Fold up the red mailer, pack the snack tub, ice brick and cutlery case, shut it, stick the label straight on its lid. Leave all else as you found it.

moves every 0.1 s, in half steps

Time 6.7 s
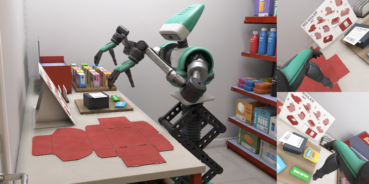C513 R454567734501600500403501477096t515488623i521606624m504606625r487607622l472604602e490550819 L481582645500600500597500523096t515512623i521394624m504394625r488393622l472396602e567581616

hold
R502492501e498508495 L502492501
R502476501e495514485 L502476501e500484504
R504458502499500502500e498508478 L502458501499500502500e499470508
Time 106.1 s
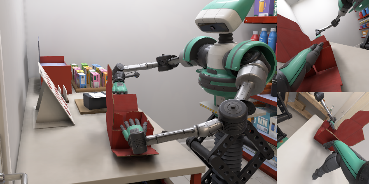C513 R484612647503598482515482403096t516490623i524605624m506602625r490540567l478539561e542564727 L503623554508577564524560424030t557397575i527357597m504347602r482355598l460376584e581581510

R502504479476500495500t499514501i500488501m500489500e504502502 Lt501502501l498505505
R502498475472500495500i500489500m500488500e504506500 Lt503502501
R500492474472500495500i500491499m500488500 Lt499500502
R501492470472500495500i500490500m500488500 Lt499500502l497502502
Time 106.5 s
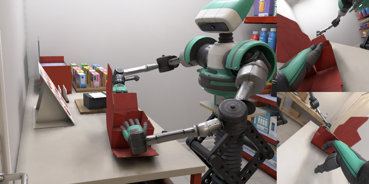C513 R485612642506593465514464408069t516505626i524590626m506587625r490540566l479539560e543565726 L503623553508577564525560424031t557397574i527357597m504347602r482355598l460378587e581581510

R501492470472500495500t499501498i500489500m500495500
R501492472474500496500t499508499i500495500m500495500 Lt502501501
R501490472476500496500t500511500i500495500 Lt500500501l498503502
R501492472478500495500t500506500m500495499r500500499
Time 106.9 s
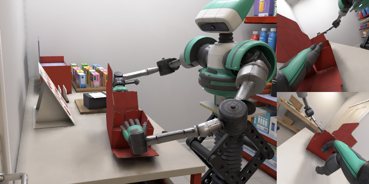C513 R486609635509585447513447416053t515511624i524580626m506579626r490540566l479539560e543570725 L503623553507577564525560424030t557397574i527357597m504347602r482355598l460377585e581581510

R501492472482500497500t501518498i499488498m500490497r500500497l500500498
R502492475484500498500t502531493i499483497m500485496l501500497 Lt501501502l498504504
R501492477486500497500t500498500i500503500m500505501r500500501l500500501 Ll498503503
R499494480488500497500m500512503l500500502
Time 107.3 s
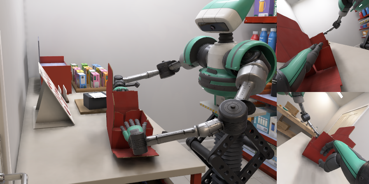C513 R487607630510577437512437424020t516533622i523568624m506568623r490540564l479539558e543573723 L503623553508577564525560424029t556396574i527357597m504347602r482355598l460379586e581581510

R499496482490500498500m500515503 Ll498503503
R498496484492500499500m500510501 Lt501502502l498502503
R499498487
hold
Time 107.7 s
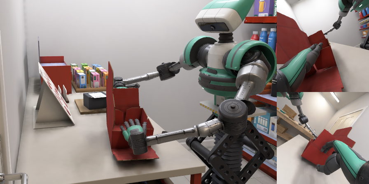C513 R487606627511573433511432428050t515515624i523578625m506582626r490540566l478539560e543576722 L503623553508577564525561424029t555396575i527357597m504347602r482355598l460377585e581581510

R498500495m500501500 Lt500501501l498502502
hold
Rm500499500
R498498495498498499500
